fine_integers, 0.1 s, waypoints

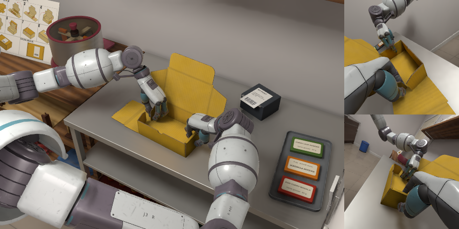R 698 -215 45, 5 25 -97, 17 95 25, 0, tips 20 46 151, 25 73 153, 8 60 80. L 723 9 31, -2 4 -100, -4 100 4, 2, tips 20 -46 153, 25 -68 154, 6 -69 153. Base. Camera -144 -809 1085, 58 48 -66, 63 -78 -2
69778,-21524,4456,2706,30725,3967,33,1999,4597,15119,2500,7335,15350,831,6006,8023,72292,940,3136,662,-31203,-599,159,2007,-4635,15282,2504,-6805,15391,626,-6863,15330,0,0,0

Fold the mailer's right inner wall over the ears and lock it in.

69906,-21405,4145,2752,30867,3967,785,2099,3697,15119,2400,8135,15350,831,5806,8523,71964,946,6337,723,-31088,-862,986,2107,-4035,15282,2504,-7505,15391,626,-7563,15330,34,-9,0
